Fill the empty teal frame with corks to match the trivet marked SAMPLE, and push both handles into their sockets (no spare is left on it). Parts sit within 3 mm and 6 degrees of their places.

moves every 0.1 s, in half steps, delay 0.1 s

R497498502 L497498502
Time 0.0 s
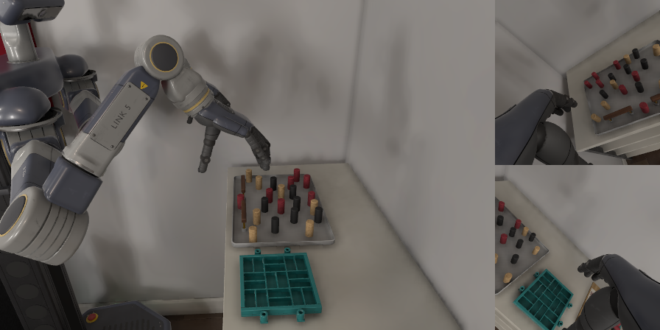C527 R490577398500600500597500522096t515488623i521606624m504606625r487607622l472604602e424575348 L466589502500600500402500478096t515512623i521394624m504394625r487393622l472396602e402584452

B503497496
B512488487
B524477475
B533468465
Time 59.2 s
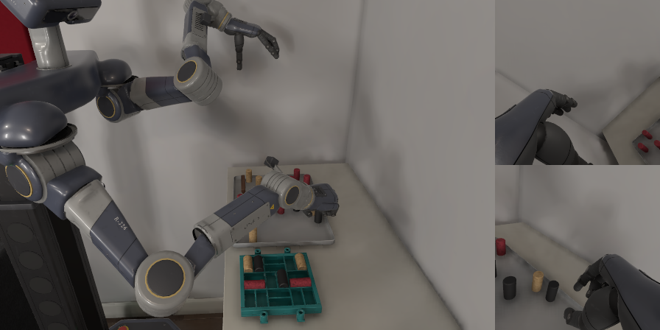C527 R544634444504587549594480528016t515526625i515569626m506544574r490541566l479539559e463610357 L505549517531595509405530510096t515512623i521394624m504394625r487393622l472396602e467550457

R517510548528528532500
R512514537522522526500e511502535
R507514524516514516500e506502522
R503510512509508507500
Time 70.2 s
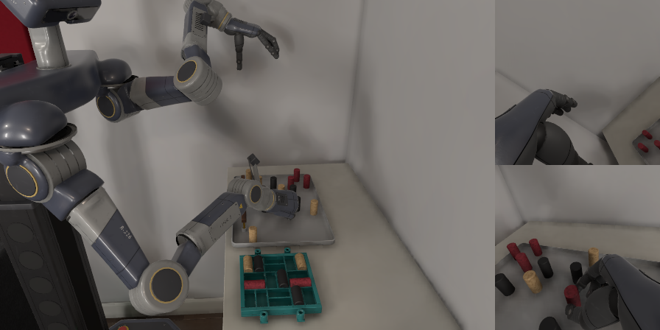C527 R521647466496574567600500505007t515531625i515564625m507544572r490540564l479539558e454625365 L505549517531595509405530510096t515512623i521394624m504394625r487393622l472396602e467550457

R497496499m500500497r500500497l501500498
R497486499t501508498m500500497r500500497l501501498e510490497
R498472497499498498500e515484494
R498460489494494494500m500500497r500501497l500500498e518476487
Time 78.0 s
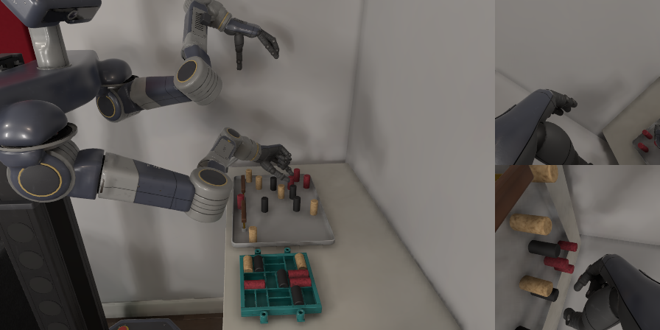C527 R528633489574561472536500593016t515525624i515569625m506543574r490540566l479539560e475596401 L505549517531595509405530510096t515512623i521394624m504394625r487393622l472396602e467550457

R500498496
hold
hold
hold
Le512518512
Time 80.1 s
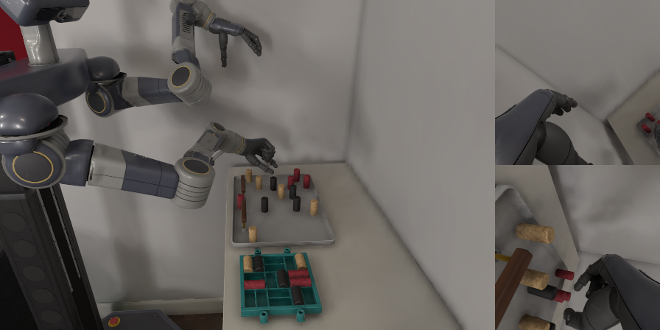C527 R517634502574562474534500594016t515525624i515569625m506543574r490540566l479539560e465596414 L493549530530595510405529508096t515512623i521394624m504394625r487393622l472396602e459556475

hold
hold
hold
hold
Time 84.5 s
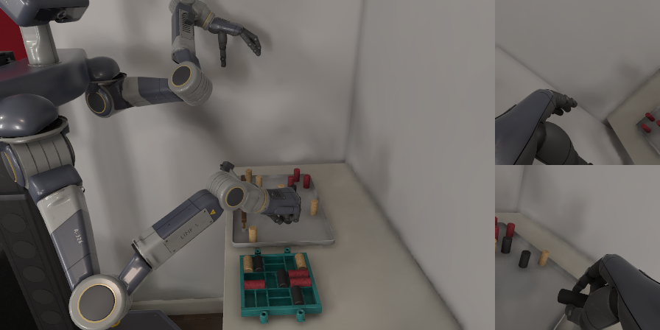C527 R521631426518591537592471527008t515530624i516563625m507545565r490541558l478541552e430624356 L492549531530595510405530508096t515512623i521394624m504394625r487393622l472396602e459556475

R504532416531518521500
R502538436524514516500e468514500
R500534465514510508500e479510503
R497524488
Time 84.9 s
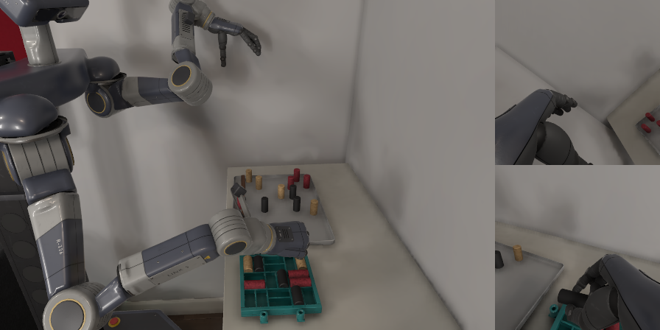C527 R522638408511582557598482507008t515530624i516563625m507545565r490541558l478541552e420628356 L492549531530595510405530508096t515512623i521394624m504394625r487393622l472396602e459556475

R497512499
hold
hold
hold
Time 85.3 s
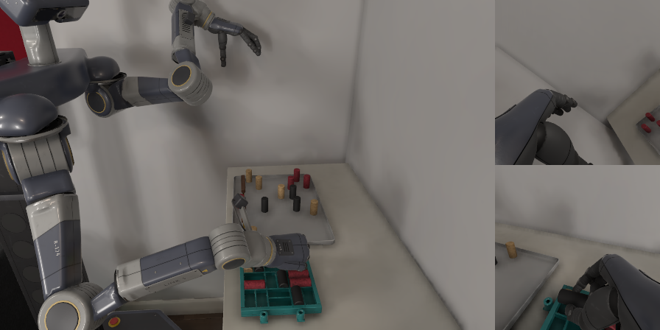C527 R522641406512581558598482505008t515530624i516563625m507545565r490541558l478541552e418630356 L492549531530595510405530508096t515512623i521394624m504394625r487393622l472396602e459556475

hold
hold
R498498504
R497498506
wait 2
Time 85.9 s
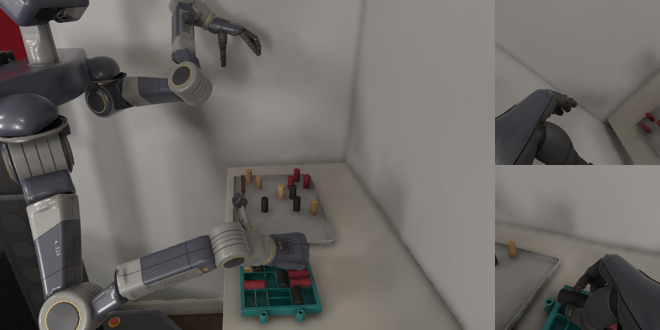C527 R522641407511581558598482505008t515530624i516563625m507545565r490541558l478541552e418630357 L492549531530595510405530508096t515512623i521394624m504394625r487393622l472396602e459556475

hold
R498508501501502502500
R497516502501504502500t501505499i500495499r500501500
R497516502t500502500i500498500
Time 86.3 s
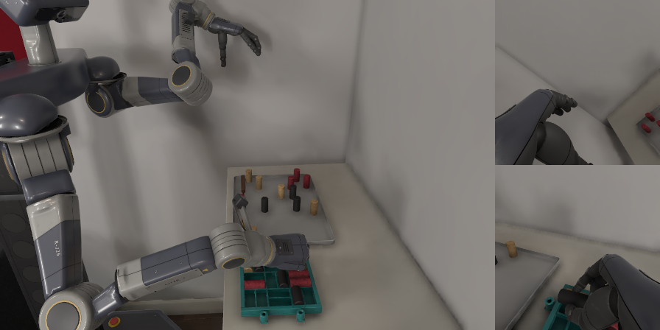C527 R522642407511581558598483504008t515530624i516563625m507545565r490541558l478541552e418630357 L492549531530595510405530508096t515512623i521394624m504394625r487393622l472396602e459556475

R498510501t500499500i500501500r500499500
R498506501t500498500i500502500r500499500
Rt500496500i500503500
R498500501i500503500
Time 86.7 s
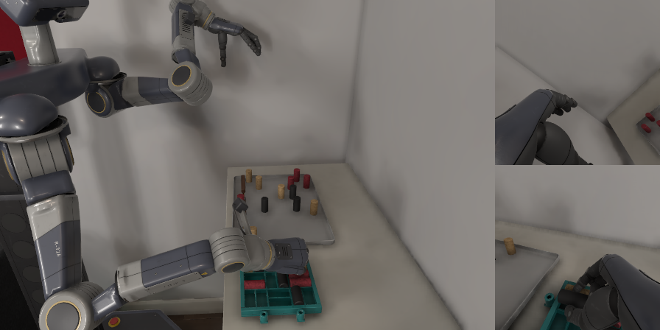C527 R522645407512581558599483503011t515529624i515565626m507545565r490541558l478541552e417631358 L492549531530595510405530508096t515512623i521394624m504394625r487393622l472396602e459556475

Rt500498500m500500502r500500502l500500502
Rt500499500m500501504
Rm500499507r500499506l501498505
hold
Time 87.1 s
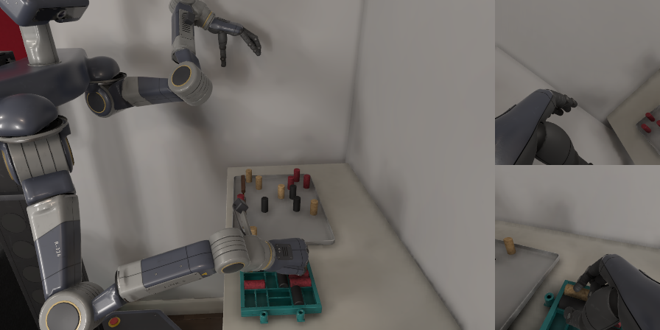C527 R522645407512581558599483503015t515526624i515568626m507545569r490541561l478540555e417631358 L492549531530595510405530508096t515512623i521394624m504394625r487393622l472396602e459556475

R498492501m500500502r500500504l501499504
R497478502m500500502r500500502
R495464512500502500500r500500502l500500502
R492454530503504501500
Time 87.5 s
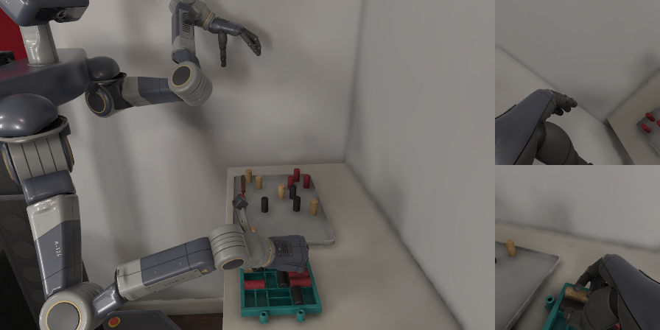C527 R522642408512581558599483503015t515526624i515568626m507544572r490540565l479539559e418631358 L492549531530595510405530508096t515512623i521394624m504394625r487393622l472396602e459556475

R486456555505506504500t500499500i500501500m500500502
R480470584504508507500e523500515
R475486603505510509500e525506527
R474494610507512508500e525512539
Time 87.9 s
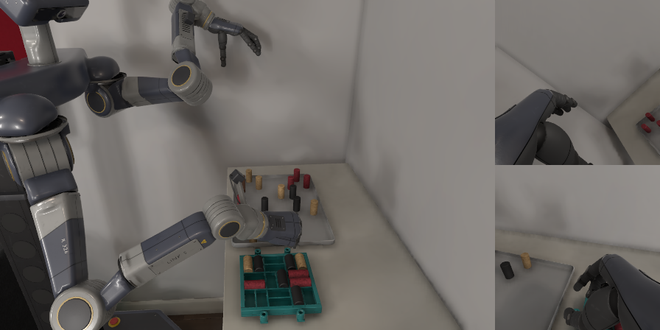C527 R518634425512579560599488496016t515525624i515569626m507543574r490540566l479539560e423631361 L492549531530595510405530508096t515512623i521394624m504394625r487393622l472396602e459556475

R475498612507512508500e529514546
R475500612507512508500e533510548
R474500610508512509500e534506550
R473504608508512509500e536502553
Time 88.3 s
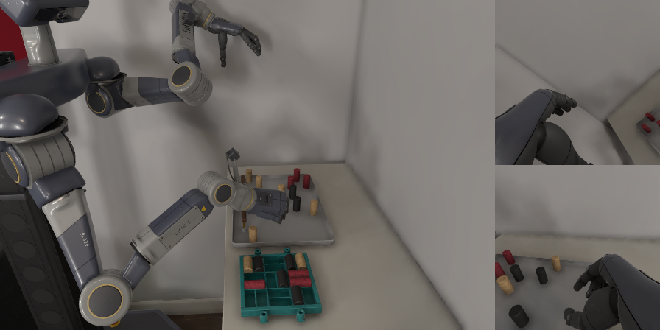C527 R513634447513577563599494488016t515525624i515569626m507544574r490540566l479539560e427633369 L492549531530595510405530508096t515512623i521394624m504394625r487393622l472396602e459556475

R475510600507512508500e532502551
R480512581506510506500e524500544
R486512555505506504500e516500530
R490510527503504501500
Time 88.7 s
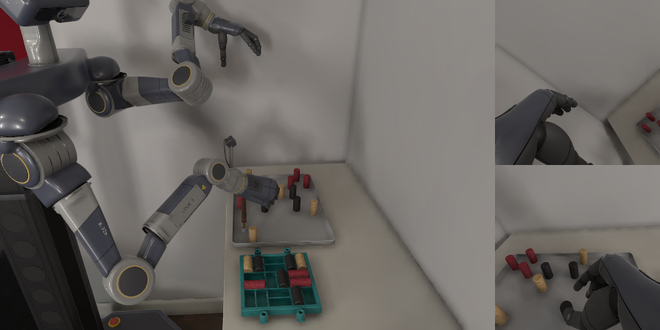C527 R509636467513575565598500480016t515525624i515569626m507544574r490540566l479539560e434633380 L492549531530595510405530508096t515512623i521394624m504394625r487393622l472396602e459556475

R495508508
hold
hold
hold
hold
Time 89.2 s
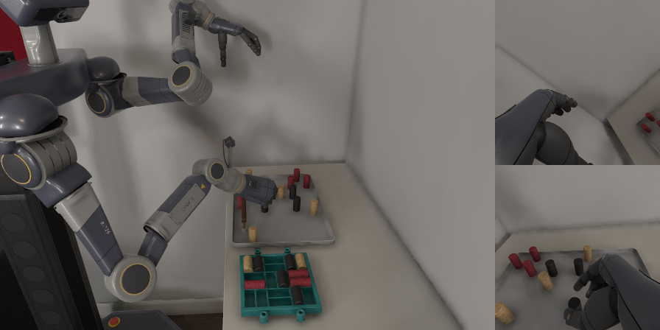C527 R508638469514574565598500479016t515525624i515569626m507544574r490540566l479539560e434634382 L492549531530595510405530508096t515512623i521394624m504394625r487393622l472396602e459556475

hold
R499498498
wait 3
R497516499
R497532499500498500500
R497536499
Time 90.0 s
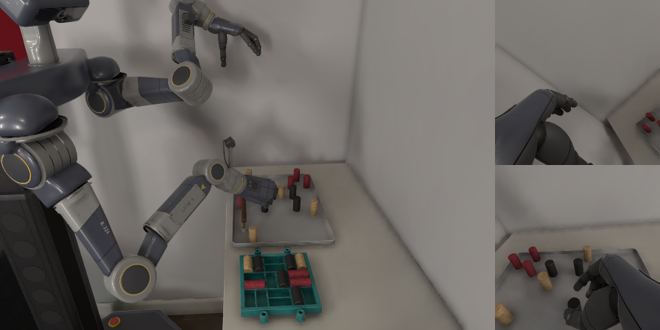C527 R509639469514574565598500479016t515525624i515569626m507544574r490540566l479539560e433634382 L492549531530595510405530508096t515512623i521394624m504394625r487393622l472396602e459556475

R497530499
R497520499
R499512498t500504500i500494499
R500508500t500505500i500494500
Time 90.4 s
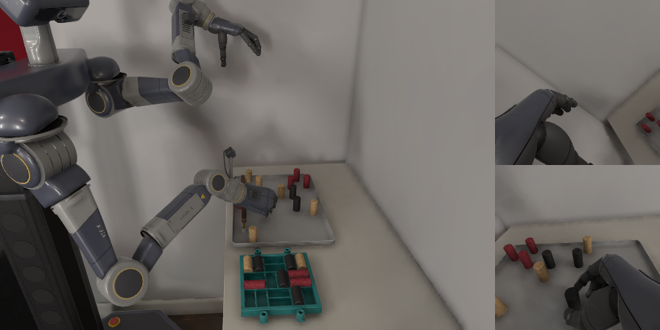C527 R508646469513574566598500480016t515525624i515569626m507544574r490540566l479539560e429637382 L492549531530595510405530508096t515512623i521394624m504394625r487393622l472396602e459556475

R498504501i500494500
Rt500504500i500495500
Rt500499500i500498499
R497500499t501504499i501494498m500500499r500500499l500500499
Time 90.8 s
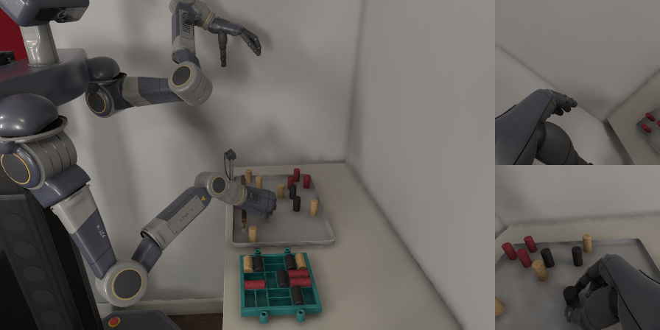C527 R509647469513574566598500480009t515529625i515563626m507544574r490540566l479539560e429637382 L492549531530595510405530508096t515512623i521394624m504394625r487393622l472396602e459556475

Rt500507498i501493498m500500497r500500497l501500497
hold
Rt500508498m500500497r500500497l501501497
R498496501m500500497r500500497l501500498
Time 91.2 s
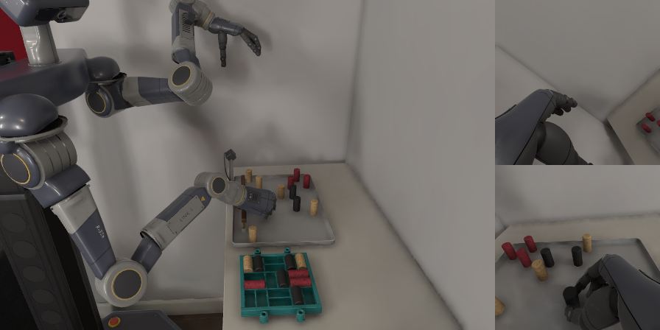C527 R509647469513574566598500480008t515529624i515562625m507544572r490540563l479539557e429637382 L492549531530595510405530508096t515512623i521394624m504394625r487393622l472396602e459556475

R497486499i501493498m500500497l500500498
R498472497498500501500m500500497r500500497l500500498e519488493
R499460482488500500500e533478490
R500454465477498500500m500500497r500501498l500501498e542470485
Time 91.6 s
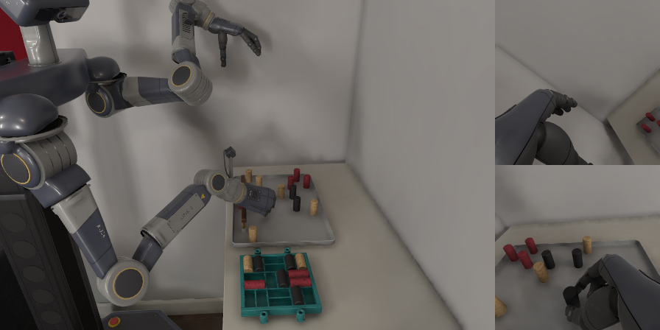C527 R508644468513575565598500480008t515530624i515562625m507544569r490540560l479539555e431636382 L492549531530595510405530508096t515512623i521394624m504394625r487393622l472396602e459556475

R499462443464496502500e546464480
R499476424453496502500e547460473
R500488417445496502500m500501498r500501499l500501499e542458473
R500494414443496501500e538458473
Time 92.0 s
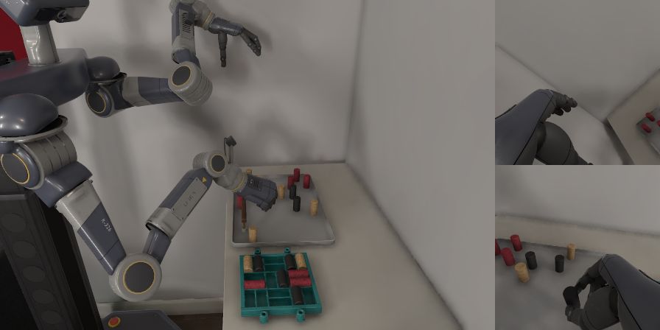C527 R509637453511591539598495483008t515530624i515562625m507544566r490541558l478540553e442626376 L492549531530595510405530508096t515512623i521394624m504394625r487393622l472396602e459556475

R500496414441494502500e533458474
R500498414442494504500e529460474
R500498414444496503500e523462475
R500500414444496503500e517464474
